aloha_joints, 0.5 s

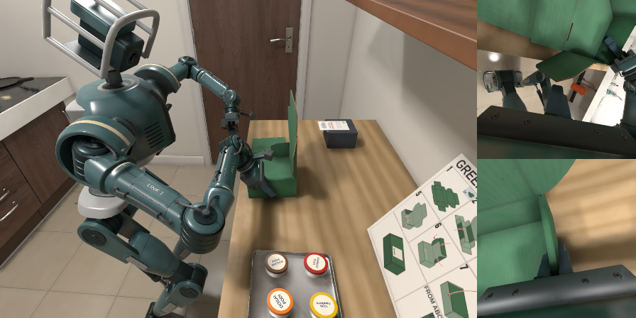R joints 71 28 -87 116 38 -90 86, 470 -55 809, 57 1 -82, 2 -100 0, 9. L joints 57 86 -78 127 120 -46 23, 319 199 822, 4 -74 -67, 4 -67 74, 0. Torso joints 288. Base. Camera 453 -740 1417, -10 82 -57, 100 8 -6
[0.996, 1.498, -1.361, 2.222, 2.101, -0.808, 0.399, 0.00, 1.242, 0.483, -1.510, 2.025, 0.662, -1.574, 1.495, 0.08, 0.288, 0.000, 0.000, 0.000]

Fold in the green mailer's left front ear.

[1.016, 1.440, -1.327, 2.110, 2.122, -0.848, 0.414, 0.00, 1.239, 0.483, -1.516, 2.024, 0.650, -1.574, 1.499, 0.00, 0.288, 0.000, 0.000, 0.000]
